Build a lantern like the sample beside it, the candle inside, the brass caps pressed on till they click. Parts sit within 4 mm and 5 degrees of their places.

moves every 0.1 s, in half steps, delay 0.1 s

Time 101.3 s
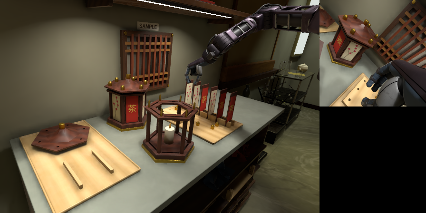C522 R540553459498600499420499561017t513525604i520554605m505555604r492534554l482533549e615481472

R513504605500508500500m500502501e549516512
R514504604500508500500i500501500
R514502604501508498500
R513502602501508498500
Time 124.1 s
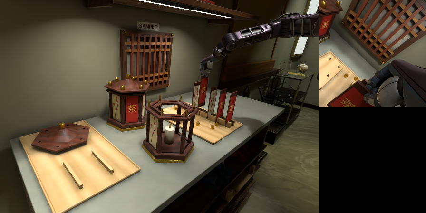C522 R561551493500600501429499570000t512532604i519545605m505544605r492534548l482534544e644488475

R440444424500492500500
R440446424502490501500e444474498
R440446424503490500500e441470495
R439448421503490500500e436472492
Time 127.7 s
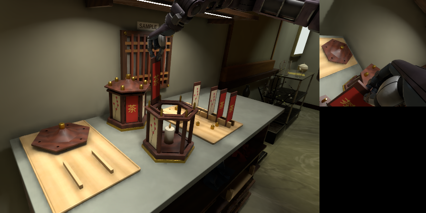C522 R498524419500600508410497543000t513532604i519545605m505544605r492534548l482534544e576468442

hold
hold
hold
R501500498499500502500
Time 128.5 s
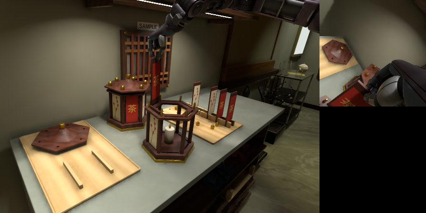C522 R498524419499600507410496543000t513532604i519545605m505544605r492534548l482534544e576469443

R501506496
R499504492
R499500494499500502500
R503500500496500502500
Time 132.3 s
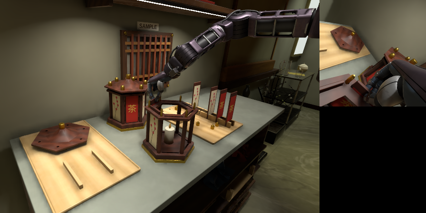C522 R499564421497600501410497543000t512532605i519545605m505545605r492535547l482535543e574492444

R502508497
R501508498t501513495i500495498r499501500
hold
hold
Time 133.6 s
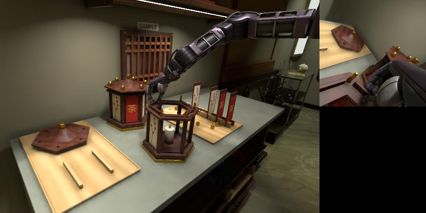C522 R499566421497600501410497543012t513527604i520551605m505552605r491536548l482534544e574494444

R501492496r500498503
R501480496r500499504l500500501
R501466498t500498500i500504500m500503500l500500501
R504456501r500500502
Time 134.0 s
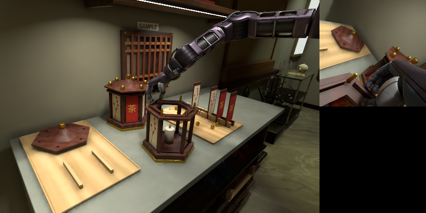C522 R499564421497600501410497543018t512523604i520553605m505553605r492533553l482533547e574493444

R517454508501502498500t500500501m500503500l501500501
R537456521501504498500l501500501e526462532
R558466536498508499500l500500501e544464548
R575478550498510499500l500500501e556468555
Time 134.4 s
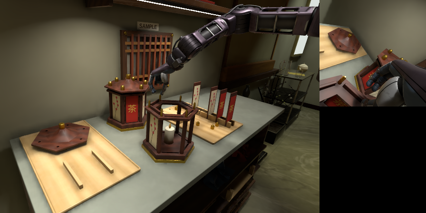C522 R503555424498600502410497545022t512522605i520556605m505556606r492533555l482533548e578486448

R586490555500510497500l500500501
R585492557500510500500
R588500557500510500500l500500501
R588502557500510497500
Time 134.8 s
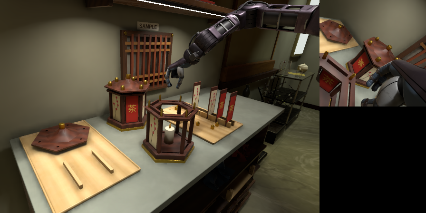C522 R520552435498600501414498551022t512522605i520556605m505557606r492533555l482533549e591482460

R586504555500510497500e579496542
R586504555500510497500e584494539
R586506555500510497500
R586506555501510498500
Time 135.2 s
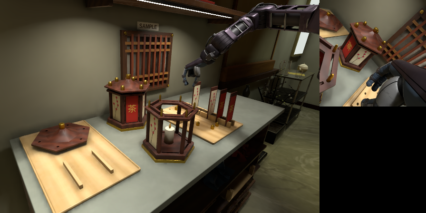C522 R538553448499600501418498557022t512522605i520556605m505557606r492533555l482533550e609481470

R586504555500510500500
R584504554498510499500e611522516
R585506557500510497500
R585506557501510498500
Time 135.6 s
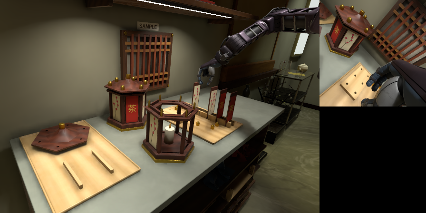C522 R557554460499600500422499563022t512522605i520556605m505557606r492533555l482533550e631485475

R585506557501512498500
R584508554498512499500
R575508550498510499500
R565510544501508498500
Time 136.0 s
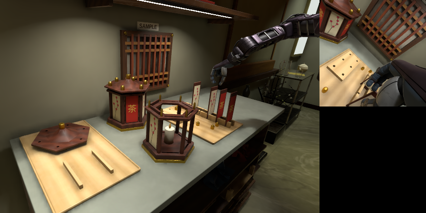C522 R575556472500600500428500569022t512522605i520556605m505557606r492533555l482533550e654489473

R545514529
R522518514
R506516505500502500500
hold
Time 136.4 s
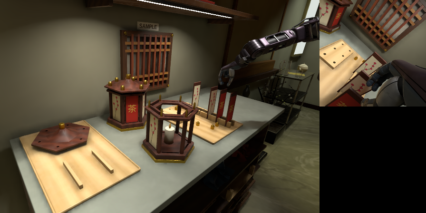C522 R586559479500600500430500572022t512522605i520556605m505557606r492533555l482533550e665491469

hold
hold
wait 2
R497498498
R496500499
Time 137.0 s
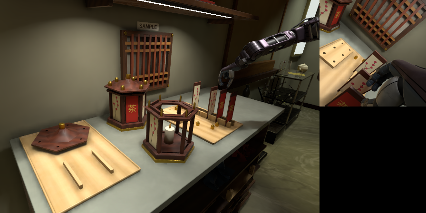C522 R586560480500600500431500572022t512522605i520556605m505557606r492533555l482533550e665491469

hold
hold
hold
R500512497t500505499i499498500m500498499
R500528497t501510497i499496499m500496498r500501499l501500499
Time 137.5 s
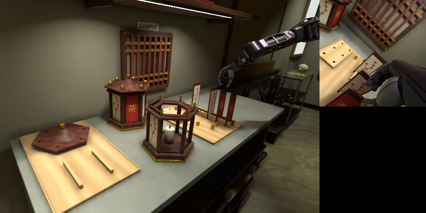C522 R585560480500600500431500572022t512522605i520556605m505557606r492533555l482533550e665491470

R500534497t500506500i500495500m500495500r500501500l501500500
R501530498i500496500r500500501
R500518497t500501501i500496500m500497501r500500501
R498506499t500504500i500495500m500495500
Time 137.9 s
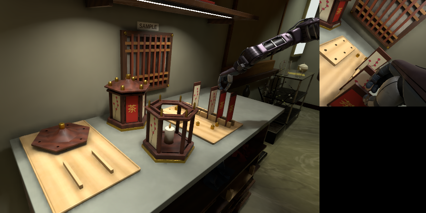C522 R586566480500600500431500572011t513529604i520552605m505552605r492534555l482533550e662492471

Rt500505500m500495500
Rt500505500i500496500m500495500
Rt500502500i500495500m500495500
Rt500504498i500498499m500498499
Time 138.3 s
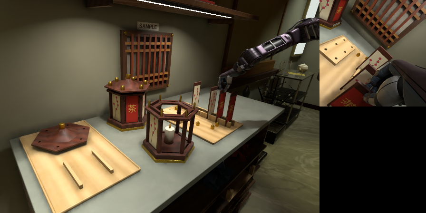C522 R586567480500600500431500572003t513532605i520548606m505548606r492534555l482533550e662492471

R500500497t501509496i499497498m500497497r500500499l500500499
Rt502515494i499496498m500496497r500500497l500500498
Ri499495498m499494497
Rt501513495l500500498
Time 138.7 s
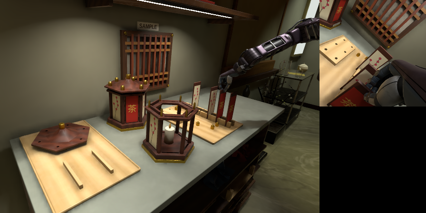C522 R586567480500600500431500572001t513533604i520547605m506547605r492534554l482533549e662492471

R500492497i498493497r500500498l500500498
R500480497m500494497r500500498
R498468499r500500498l501501498
R498460499
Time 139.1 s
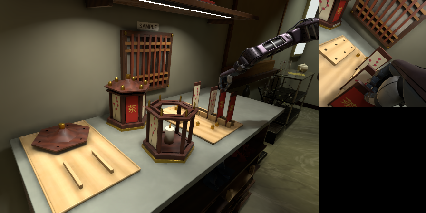C522 R586565480500600500431500572000t513534604i520547605m505547605r492534552l482533547e663492470

R498462493500496500500i499494498r500500498l500500498
R491466486500490500500
R483470477501482498500
R474470468501474498500r500501498l500501499
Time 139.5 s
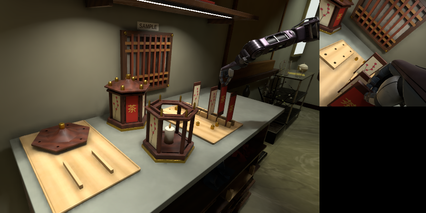C522 R585557479500600500428500570000t513534604i520547605m505547605r492534549l482534544e666491469

R469468459500466500500
R465466453500462500500
R465466453502462501500
R465466453502462501500
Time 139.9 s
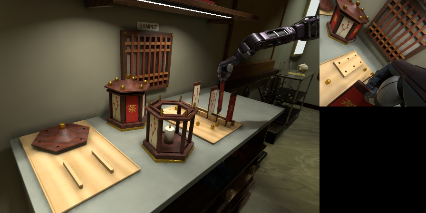C522 R579551471500600501414500552000t513534604i520547605m505547605r492534548l482535544e663490470

R465468453500462500500r499501499l500501499
R465468453500464500500
R465468453502462501500
R465468453502462501500
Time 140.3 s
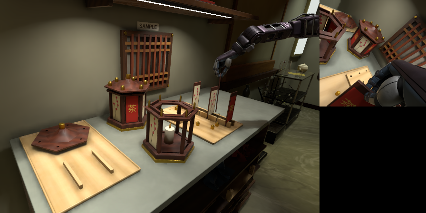C522 R572544462500600502403499526000t513534604i520547605m505547605r491535547l482535543e658488472

R465468453500462500500
R464468455500464500500
R464468455500464500500
R465468453502462501500
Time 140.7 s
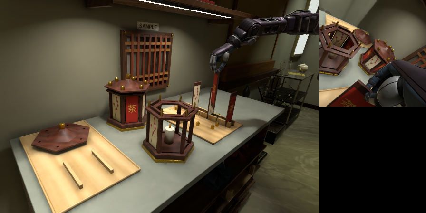C522 R564537452499600502400499499000t513534604i520547605m505547605r491535547l482536543e651485474

R465468453502462501500e459478504
R465466453500462503500e454474501
R464468455499464502500
R464468455500462500500
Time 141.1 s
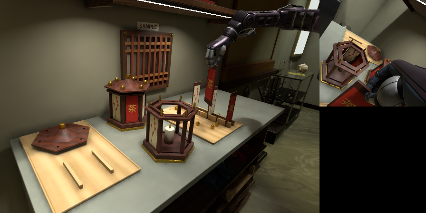C522 R556530443497600503404498471000t513534604i520547605m505547605r491535547l482536543e641480475

R465468453500462500500
R465468453502462501500
R465466453500462503500
R465468453499462502500
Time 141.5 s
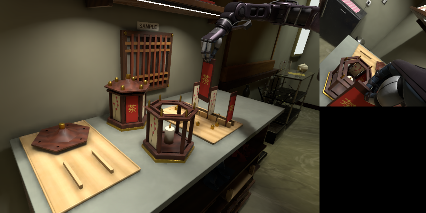C522 R549523434497600502416498445000t513534604i520547605m505547605r491535547l482536543e629476474

R465468453499464502500
R465468453502464501500
R465470453502462501500e440486480
R465474451499462502500
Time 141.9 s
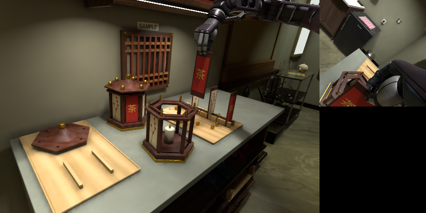C522 R541516424495600501434498425000t513534604i520547605m505547605r491535547l482536543e616474471

R463478449499462502500
R463486449500464503500
R462492448500464503500
R460498447499462502500
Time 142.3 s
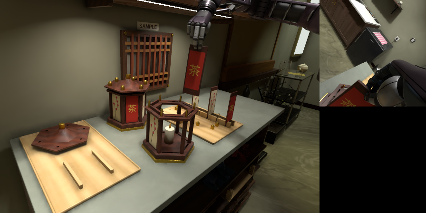C522 R533512414494600499458497409000t513534604i520547605m505547605r491535547l482536543e602473466

R458502446499462502500e429508454
R457506445499462502500
R462512444500464503500
R470520444500464503500
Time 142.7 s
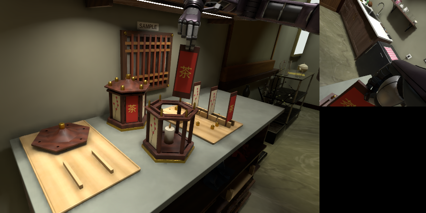C522 R524512404494600496485495401000t513534604i520547605m505547605r491535547l482536543e587476456

R480528450499468502500
R490534457499476502500
R496536469499484502500
R499532484
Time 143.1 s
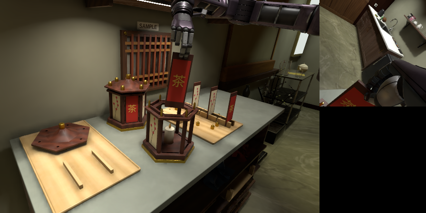C522 R519518393494600494508495400000t513534604i520547605m505547605r491535547l482536543e576481446

R501522496502498501500e497506498
Rt502512496i499493497r500501500e500498500
hold
hold
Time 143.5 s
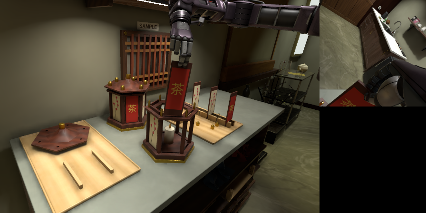C522 R518523392494600494512495401000t513534604i520547605m505547605r491535547l482536543e575483445

hold
hold
R504500495
hold
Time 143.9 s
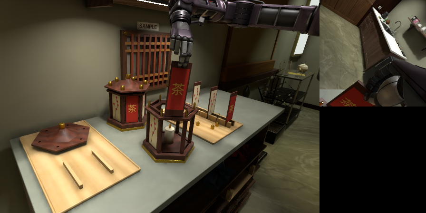C522 R518523392494600494512495401000t513533604i520546605m505547605r491536547l482536543e575483445

hold
hold
R502498501500502500500
R503500502500506500500
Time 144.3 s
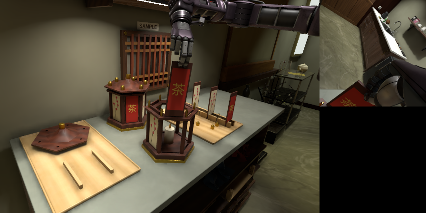C522 R519523392494600494511495401000t513533604i520546605m505547605r491536547l482536543e575483445

R502502507500510500500
R501502508500512500500
R502502507500510500500
R502500504502506501500
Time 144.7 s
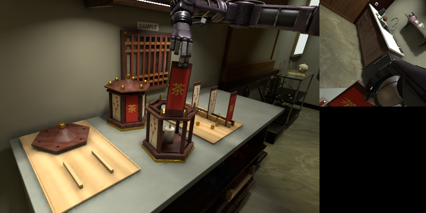C522 R519524394493600494505495400000t513533604i520546605m505547605r491536547l482536543e577483447

hold
hold
hold
R501500496501500498500
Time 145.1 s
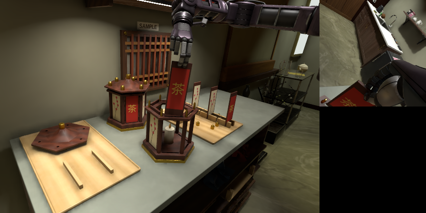C522 R519524395493600495503495400000t513533604i520546605m505547605r491536547l482536543e578483448

hold
R504502495
R502502497
R502504497
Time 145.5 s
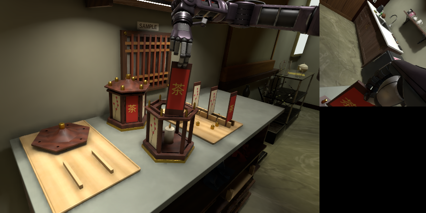C522 R519524394493600496503496400000t513533604i520546605m505547605r491536547l482536543e577483448

R501506496
R502506497
R505504496
R505500496501500498500
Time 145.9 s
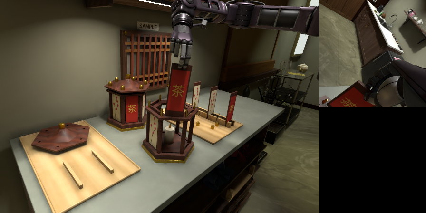C522 R519525394493600496503496400000t513533604i520546605m505547605r491536547l482536543e578484448

R498500496501500496500
R491500496500500493500
R488502496500500493500
R489504494499500494500
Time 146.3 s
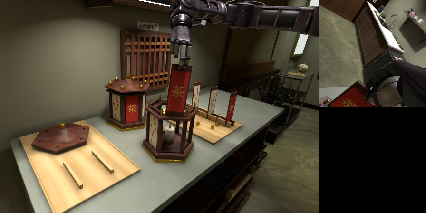C522 R518526394496600496502496400000t513533604i520546605m505547605r491536547l482536543e576484447

R494502495501500496500
R500500497501500498500
hold
hold
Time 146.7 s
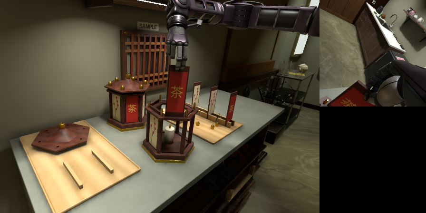C522 R517526394500600496502496400000t513533604i520546605m505547605r491536547l482536543e574485444

R500502497
R500514497
R501530496
R502554497e499522502
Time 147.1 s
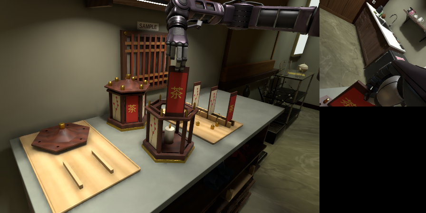C522 R517528394499600496502496400000t513533604i520546605m505547605r491536547l482536543e574486444

R501572498
R500582497
R500588497
R501586498
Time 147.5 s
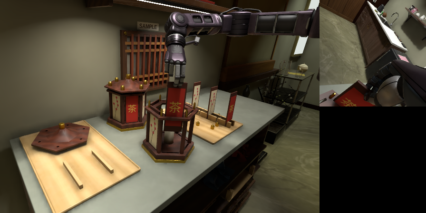C522 R517542394500600496502496400000t513533604i520546605m505547605r491536547l482536543e574493444

R501580498e498542489
R501560496e498528489
R501538496
R501518498
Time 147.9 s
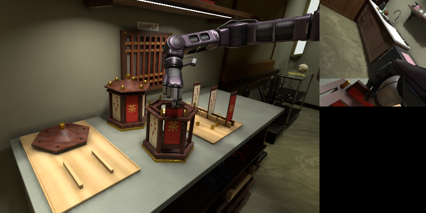C522 R517559394500600496502496400000t513533604i520546605m505547605r491536547l482536543e574502441

hold
hold
hold
R500498497502500501500
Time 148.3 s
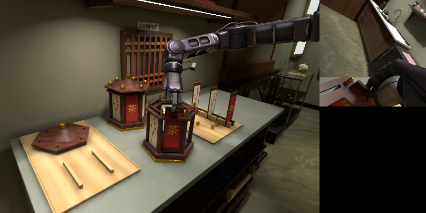C522 R517561394500600496502496400000t513533604i520546605m505547605r491536547l482536543e574504441

hold
R501500496
R501502496
R502504497
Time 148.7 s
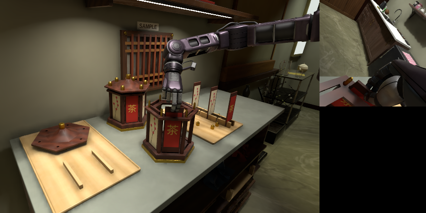C522 R516561394499600496502496400000t513533604i520546605m505547605r491536547l482536543e574503441

R501506498
R501508498
R501508496
R501508496
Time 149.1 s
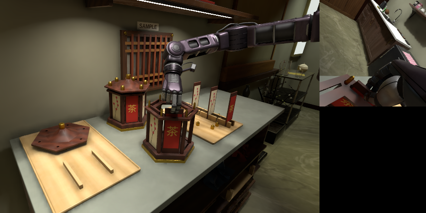C522 R516563395499600496502496400000t513533604i520546605m505547605r491536547l482536543e574504440

R502510497
R502510497
R502510497
R500506497
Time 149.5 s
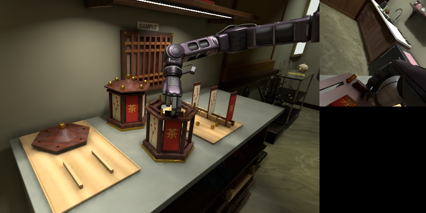C522 R516565394499600496502496400000t513533604i520546605m505547605r491536547l482536543e574506440

R500502497
hold
hold
Rt501507498i499497499m500497499
Rt501500500i500499500m500499500
